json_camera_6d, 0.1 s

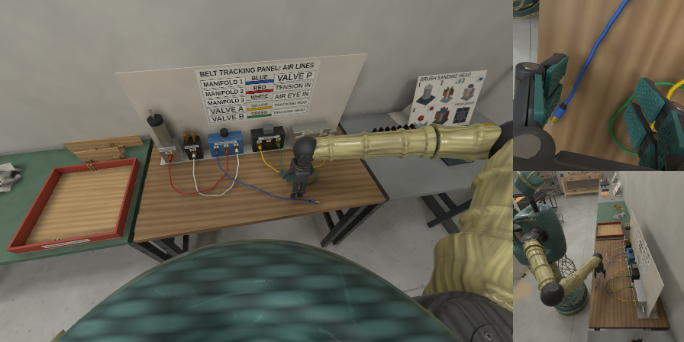R 162 65 824, -1 59 81, -10 -80 59, 72. Base. Head -3 53. Camera 781, 0 -60 -80
{"arm": {"position": [0.162, 0.065, 0.824], "rotation": [-0.995, 0.077, -0.062, -0.099, -0.804, 0.587], "gripper": 0.072}, "base": [0.000, 0.000, 0.000], "head": [-0.049, 0.924]}

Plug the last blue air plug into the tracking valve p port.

{"arm": {"position": [0.207, 0.089, 0.820], "rotation": [-0.998, -0.059, 0.038, 0.070, -0.803, 0.592], "gripper": 0.072}, "base": [0.000, 0.000, 0.000], "head": [-0.048, 0.924]}
